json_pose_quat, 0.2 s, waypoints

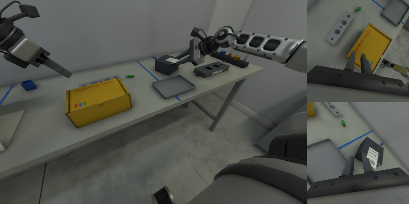R 554 -423 116, 73 36 -59, 68 -46 57, 24. L 548 59 165, 20 -46 -87, -92 -40 0, 18. Base. Head -28 42. Camera 114 -39 336, 66 -35 -67, -47 -88 0
{"right": {"position": [0.554, -0.423, 0.116], "rotation": [0.072, 0.728, 0.512, 0.450], "gripper": 0.024}, "left": {"position": [0.548, 0.059, 0.165], "rotation": [0.142, 0.807, -0.530, 0.217], "gripper": 0.018}, "base": [0.000, 0.000, 0.000], "head": [-0.489, 0.732]}

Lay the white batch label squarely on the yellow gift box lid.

{"right": {"position": [0.562, -0.467, 0.116], "rotation": [0.095, 0.687, 0.564, 0.449]}, "left": {"position": [0.548, 0.060, 0.165], "rotation": [0.141, 0.807, -0.530, 0.217]}}
